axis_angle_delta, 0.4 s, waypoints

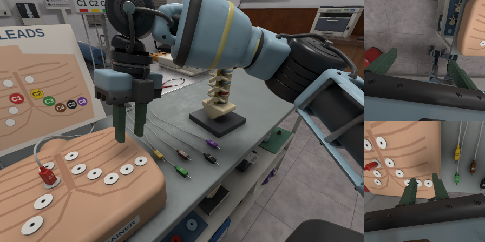R 515 -104 131, -9 22 -97, 27 -93 -24, 33. L 410 336 287, 0 0 -100, 0 -100 0, 110. Base. Head -32 33. Camera 230 -48 339, 70 -45 -55, -54 -84 0

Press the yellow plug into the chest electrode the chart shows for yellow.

right position: 2.0 -5.8 -2.2; rotation: -0.27 0.84 -0.48 32.2
left position: 0.0 0.0 0.0
base: 0.0 0.0 0.0
